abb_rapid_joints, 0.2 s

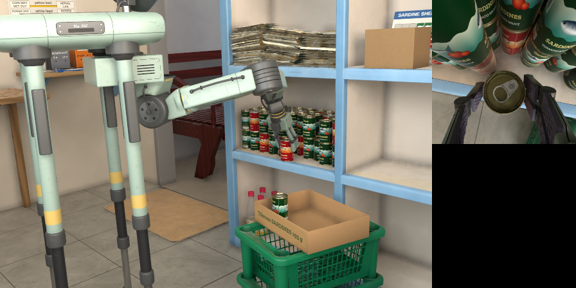R joints 42 106 -103 106 -95 53 42, 805 125 536, 39 20 -90, 45 -89 0, 62. Torso joints 342. Base. Camera -229 -1435 984, 41 88 -23, 90 -43 -5
MoveAbsJ [42.2,105.7,-102.6,106.2,-95.5,53.1,41.8], vmax, fine, tool0;
g_MoveTo 62.3;
Set_torso [341.6];
Set_base [0.0,0.0,0.0];

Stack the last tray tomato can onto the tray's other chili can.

MoveAbsJ [42.9,106.1,-102.4,107.0,-95.4,53.2,42.0], vmax, fine, tool0;
